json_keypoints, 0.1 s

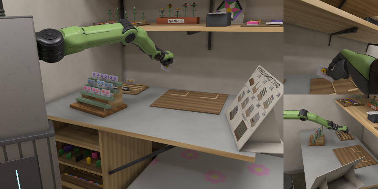R 447 -841 222, 51 -26 -82, 19 -89 41, 0, tips 21 45 123, 21 57 126, 6 34 78, -10 33 67. Base. Camera -1046 -102 559, 89 -34 -30, -37 -93 -3
{"arm": {"points": [384.8, -809.4, 320.1, 444.6, -832.0, 218.0, 448.5, -849.8, 226.2], "thumb": [21.2, 45.0, 122.9], "index": [21.1, 56.6, 125.6], "middle": [5.6, 33.7, 78.2], "ring": [-9.7, 32.9, 66.8]}, "base": [0.0, 0.0, 0.000]}

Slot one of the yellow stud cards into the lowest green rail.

{"arm": {"points": [415.2, -773.9, 341.2, 488.1, -800.9, 249.2, 490.5, -818.5, 258.5], "thumb": [21.9, 50.3, 121.0], "index": [20.6, 50.7, 123.5], "ring": [-9.8, 33.1, 66.5]}}
